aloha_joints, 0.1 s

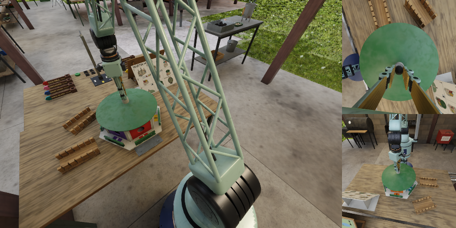R joints 0 33 107 0 40 -66, 760 5 295, 0 0 -100, 92 -40 0, 28. Torso joints 160. Base. Camera 43 162 848, 53 -40 -74, -61 -80 0
[-0.008, 0.583, 1.864, -0.005, 0.697, -1.151, 0.16, 0.160, 0.000, 0.000, 0.000]

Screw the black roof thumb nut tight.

[-0.009, 0.584, 1.863, -0.004, 0.697, -0.811, 0.00, 0.160, 0.000, 0.000, 0.000]
